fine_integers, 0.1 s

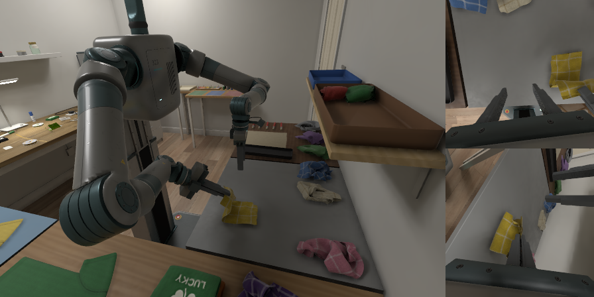R 399 -159 851, 72 36 -59, 53 26 81, 2. L 419 30 879, 0 0 -100, 10 -99 0, 70. Camera 591 -768 1377, -27 85 -46, 96 28 -5
39862,-15908,85066,12920,20758,10572,221,41938,3000,87905,31352,1627,3,7003

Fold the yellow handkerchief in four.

42422,-15747,84536,14116,21276,9120,0,41956,3008,87884,31348,1628,-3,7003
